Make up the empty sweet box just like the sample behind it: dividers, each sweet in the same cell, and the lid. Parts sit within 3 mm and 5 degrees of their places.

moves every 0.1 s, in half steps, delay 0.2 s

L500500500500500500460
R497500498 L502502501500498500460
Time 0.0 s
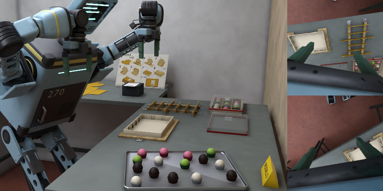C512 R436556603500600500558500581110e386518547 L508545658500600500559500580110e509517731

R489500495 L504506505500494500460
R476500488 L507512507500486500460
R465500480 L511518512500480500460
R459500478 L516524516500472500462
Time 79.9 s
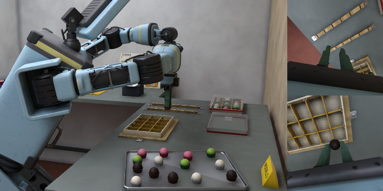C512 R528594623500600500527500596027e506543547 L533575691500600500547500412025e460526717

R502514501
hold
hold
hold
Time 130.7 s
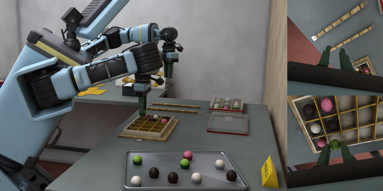C512 R501601621500600501473501404028e504533545 L533575691500600500547500412025e460526717

R500526500
R500526500
R500522500
R500514500
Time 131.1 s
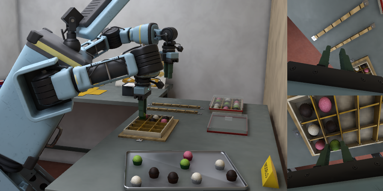C512 R501605621499600501473500404028e505535545 L533575691500600500547500412025e460526717

R500508500500500500504
R500504500
hold
hold
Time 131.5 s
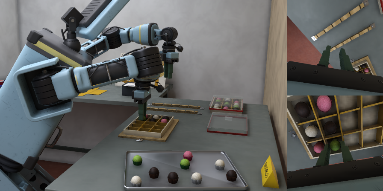C512 R501608621499600501474501404033e505537545 L533575691500600500547500412025e460526717

R500488500
R502474497
R511462481
R520456461500500500503
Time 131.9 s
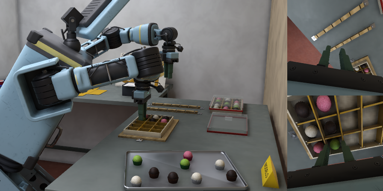C512 R500608621499600501474501404032e505537545 L533575691500600500547500412025e460526717

R533460435
R544470413
R549478405
R551482404e486496412
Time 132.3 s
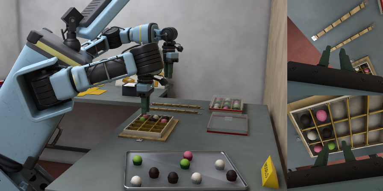C512 R505599613500600501473501404035e505533536 L533575691500600500547500412025e460526717

R549488405e483498417
R551490404e480504417
R551492404e478510421
R549494402e476512430
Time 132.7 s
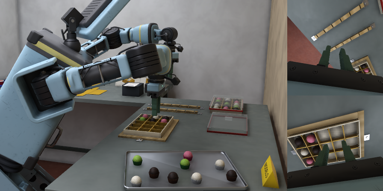C512 R516595592500600501473501404035e502532516 L533575691500600500547500412025e460526717

R551496404e474512436
R552496402e472512439
R551498404e473516444
R551498404e475512453
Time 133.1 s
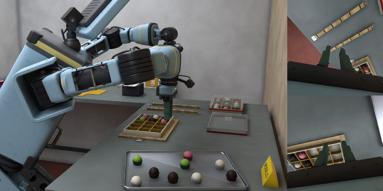C512 R527594571500600501473501404035e497535499 L533575691500600500547500412025e460526717

R549502405
R549502405
R551506404
R551506404
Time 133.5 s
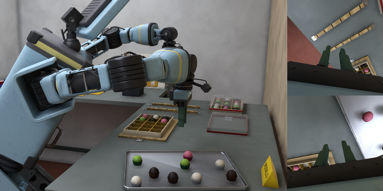C512 R538593550500600501473501404035e491538488 L533575691500600500547500412025e460526717

R549508405
R551510404e492510487
R549514405e497508493
R546518410e500508497
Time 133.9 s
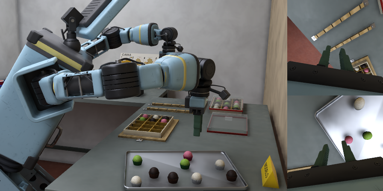C512 R549595529500600501473501404035e487542482 L533575691500600500547500412025e460526717

R540524426
R531526441
R520526465
R509522484
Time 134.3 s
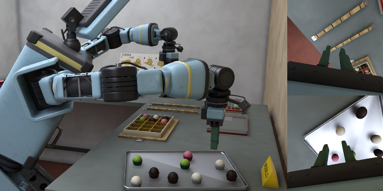C512 R559599509500600501473501404035e487544482 L533575691500600500547500412025e460526717

R502512497
R501504498
hold
hold
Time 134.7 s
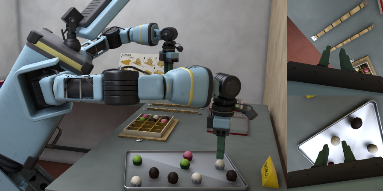C512 R562603504500600500474500404035e488546482 L533575691500600500547500412025e460526717

R499508502
R497516500
R498522499
R500524500
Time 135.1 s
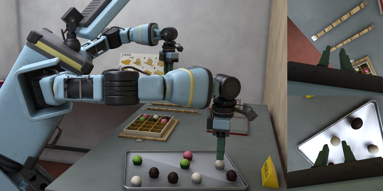C512 R562605504500600500473500404035e488546482 L533575691500600500547500412025e460526717

R500520500
R500512500
R500506500
hold
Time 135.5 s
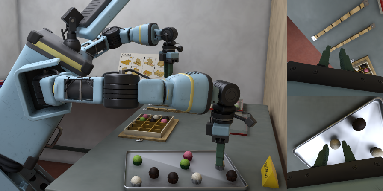C512 R562609504500600500473500404035e488548481 L533575691500600500547500412025e460526717

hold
R500500500500500500497
R500500500500500500496
hold
R500500500500500500497
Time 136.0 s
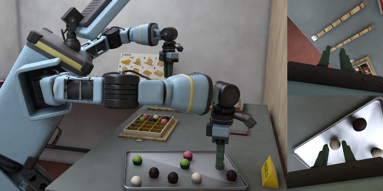C512 R562609504500600500473500404033e488549481 L533575691500600500547500412025e460526717

hold
R500500500500500500497
hold
hold
hold
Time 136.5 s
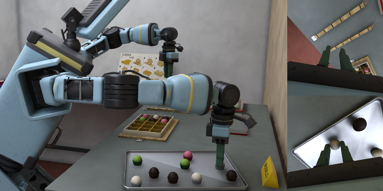C512 R562609504500600500473500404027e488549481 L533575691500600500547500412025e460526717

hold
R500488500
R498474503
R494456515
R487446532
R476452562
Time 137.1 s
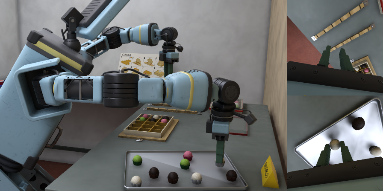C512 R561606505500600500473500404027e488548481 L533575691500600500547500412025e460526717

R465466585
R460476599e506480512
R458482602e512476521
R458486602
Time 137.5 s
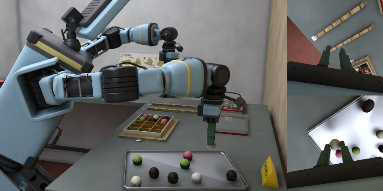C512 R555597519500600500473500404027e487544482 L533575691500600500548500412025e460526717

R459490601
R460488602
R458494602
R456496604
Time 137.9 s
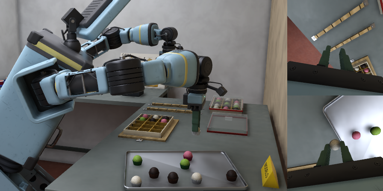C512 R546593542501600500473500404027e490539487 L533575691500600500547500412025e460526717

R459496601e526480553
R460498602
R459500603
R458504602
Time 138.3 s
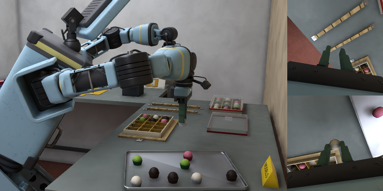C512 R537592564500600500473500404027e496536496 L533575691500600500547500412025e460526717

R458506602
R459510601e521490578
R462514596
R467520582
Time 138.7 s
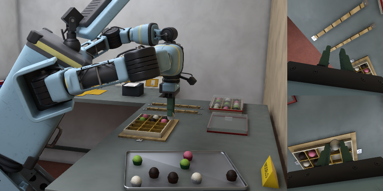C512 R528594587500600500473500404027e501534511 L533575691500600500547500412025e460526717

R474526562
R485526536
R495524514
R499514502
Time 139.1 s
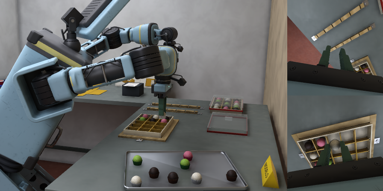C512 R521598603500600500474500404027e505534526 L533575691500600500547500412025e460526717

hold
hold
hold
R501506498
R501514498
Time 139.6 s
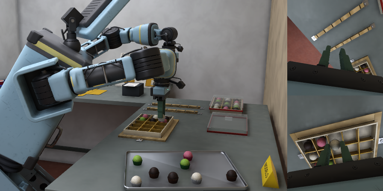C512 R520601604500600501473501404027e505536528 L533575691500600500547500412025e460526717

R501522498
R500526500
R498526499
R500522500
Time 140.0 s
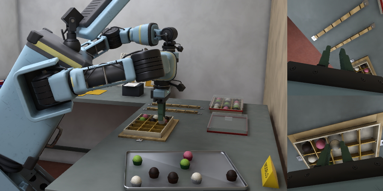C512 R521604603500600501473501404027e506537528 L533575691500600500547500412025e460526717

R500514500
R500508500500500500505
hold
hold
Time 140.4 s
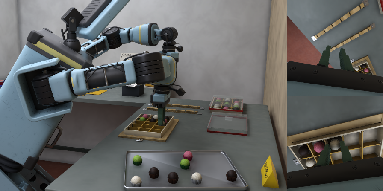C512 R521608603500600501473501404027e506540528 L533575691500600500547500412025e460526717

hold
hold
hold
hold
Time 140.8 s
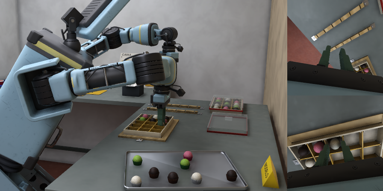C512 R521608603500600501473501404032e506540528 L533575691500600500547500412025e460526717

hold
R500490500
R498476496
R495464479
R490458459500500500503
R483464430e481474430
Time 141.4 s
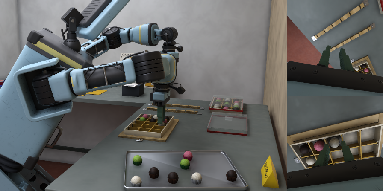C512 R520605602500600501474501404032e506539527 L533575691500600500547500412025e460526717

R477472408
R474480398
R475486397
R476490395
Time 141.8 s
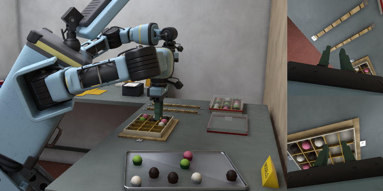C512 R516598586500600501473501404035e502534513 L533575691500600500547500412025e460526717

R474492394e446506403
R474496394e439512406
R475498397e434518412
R475500397e428524415
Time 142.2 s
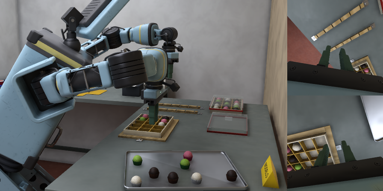C512 R511596563500600501473501404035e492535491 L533575691500600500547500412025e460526717

R473500396e422532420
R473504396e414534425
R475506397
R475512400
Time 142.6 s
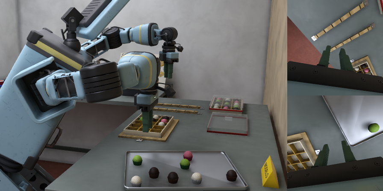C512 R505596540500600501473501404035e476540472 L533575691500600500547500412025e460526717

R476516402
R480520417
R484524435
R490524461
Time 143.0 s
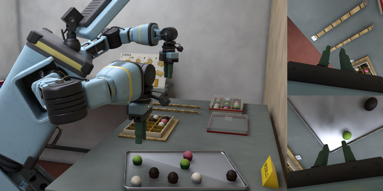C512 R500598519500600501473501404035e455550458 L533575691500600500547500412025e460526717

R495522482
hold
R501504498
hold
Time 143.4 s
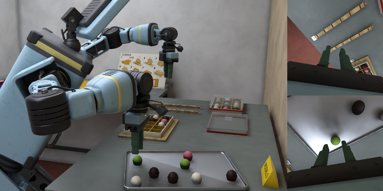C512 R498603511500600500473500404035e446556455 L533575691500600500548500412025e460526717

hold
R500508500
R500516500
R498522499
R500524500
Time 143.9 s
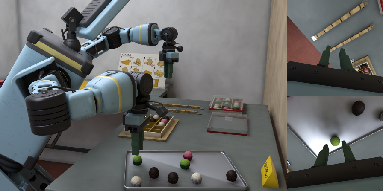C512 R498604511500600500473500404035e446556455 L533575691500600500547500412025e460526717

R500518500
R500512500
hold
hold
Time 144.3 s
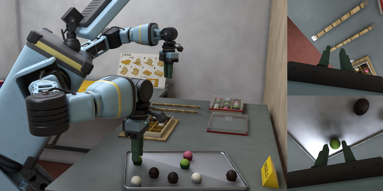C512 R498608511500600500473500404035e445557455 L533575691500600500547500412025e460526717

R500500500500500500497
R500500500500500500496
hold
R500500500500500500497
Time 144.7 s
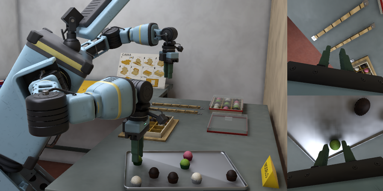C512 R498609511500600500473500404032e445557455 L533575691500600500547500412025e460526717

hold
R500500500500500500497
hold
hold
hold
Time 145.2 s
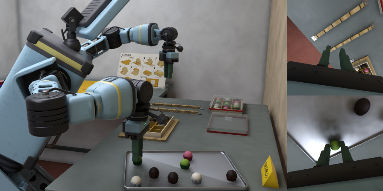C512 R498609511500600500473500404027e445557455 L533575691500600500547500412025e460526717

hold
R500490500
R500476503
R502460511
R503450524
R508456552
